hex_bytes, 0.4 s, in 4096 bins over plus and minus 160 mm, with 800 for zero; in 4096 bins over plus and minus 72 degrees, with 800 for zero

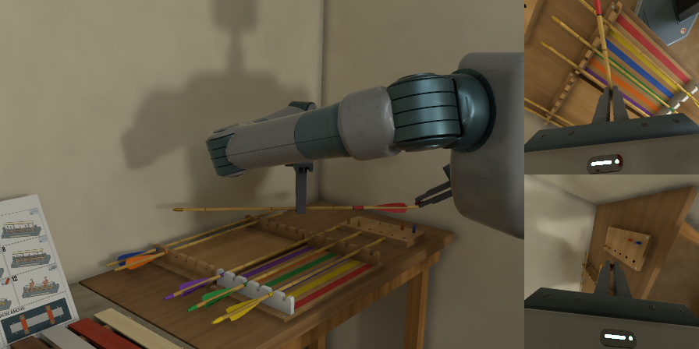R 475 444 1542, -63 54 56, 46 84 -28, 8. L 107 433 1421, 0 100 -1, 5 -1 -100, 7. Base. Camera 581, 0 23 97, 100 0 0

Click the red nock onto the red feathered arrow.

67F8A16328227ABA67FFF8EF6EA7FE800800800FF0800800800
